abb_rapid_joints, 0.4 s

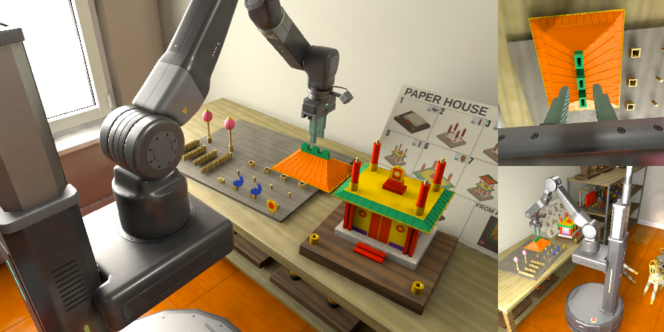R joints -5 52 78 0 50 91, 617 -15 124, 0 0 -100, -100 -6 0, 32. Torso joints 416. Base. Camera -261 -605 651, 61 61 -52, 70 -72 -2
MoveAbsJ [-5.2,52.2,78.0,0.2,49.9,91.4], vmax, fine, tool0;
g_MoveTo 31.8;
Set_torso [416.3];
Set_base [0.0,0.0,0.0];

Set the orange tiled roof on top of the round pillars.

MoveAbsJ [-5.3,53.6,78.2,0.2,48.1,91.4], vmax, fine, tool0;
